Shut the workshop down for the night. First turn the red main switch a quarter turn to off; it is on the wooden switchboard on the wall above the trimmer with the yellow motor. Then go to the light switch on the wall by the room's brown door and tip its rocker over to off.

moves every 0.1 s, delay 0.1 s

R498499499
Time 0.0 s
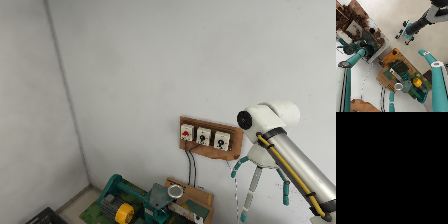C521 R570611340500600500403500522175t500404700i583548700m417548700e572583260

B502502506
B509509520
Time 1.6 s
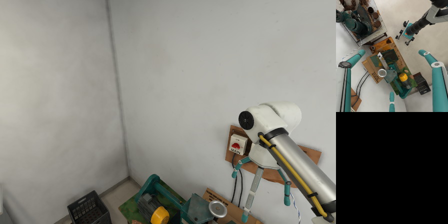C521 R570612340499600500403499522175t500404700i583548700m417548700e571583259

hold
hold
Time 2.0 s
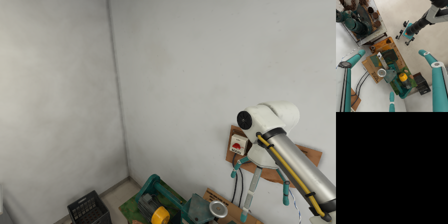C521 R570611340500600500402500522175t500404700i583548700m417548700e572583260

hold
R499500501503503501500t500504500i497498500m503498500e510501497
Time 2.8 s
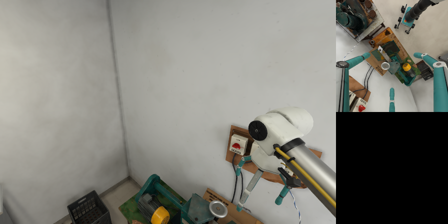C521 R571613346496598517408490537143t500422700i567539700m433539700e582584253

R501508520518515505500t500511500i491494500m509494500e534510480
R500508521518515505500t500511500i491494500m509494500e533512483
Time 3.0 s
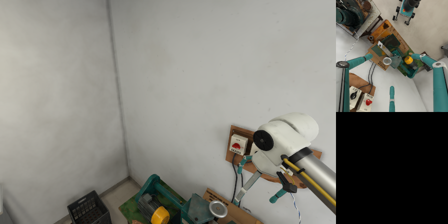C521 R572615350495596528412483544129t500429700i562536700m438536700e587585249

R501509523517516505500t500511500i490495500m510495500e531513486
R501509525517516505500t500511500i490495500m510495500e530514489
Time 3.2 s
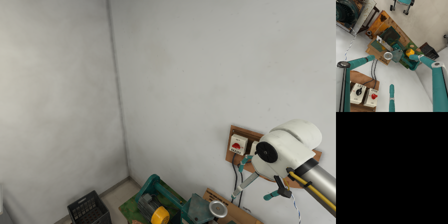C521 R572616354496592538416476549115t500437700i556532700m444532700e592586246

R501510526517516505500t500511500i490494500m510494500e528515492
R501511527518515505500t500512500i490494500m510494500e527516494
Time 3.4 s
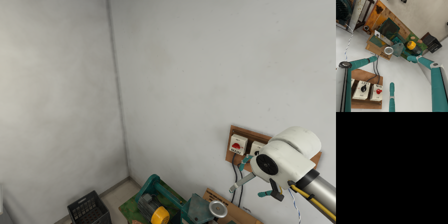C521 R573618360497588547422469555100t500444700i549529700m451529700e596588244

R501512528518515505500t500512500i490494500m510494500e525517496
R501512529518515505500t500512500i490494500m510494500e525518501
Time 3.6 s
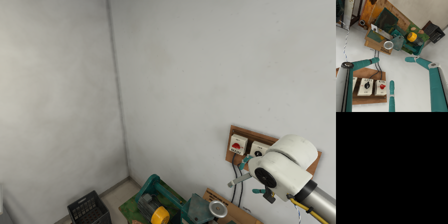C521 R573619365500583556429461558085t500452700i543525700m457525700e600591244

R501512530518515505500t500512500i490494500m510494500e525520507
R501512532518515505500t500512500i489494500m511494500e525523513
